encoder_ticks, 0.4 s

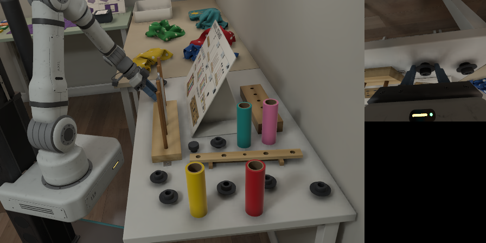R joints -85 16 128 -63 38 119, 217 434 16, 56 19 -80, -32 95 0, 48. Torso joints 332. Camera 734 -673 623, -30 80 -53, 95 29 -9
1076,2233,3508,1328,2478,3407,48,332

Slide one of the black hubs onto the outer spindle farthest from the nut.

1079,2187,3494,1391,2506,3323,43,332
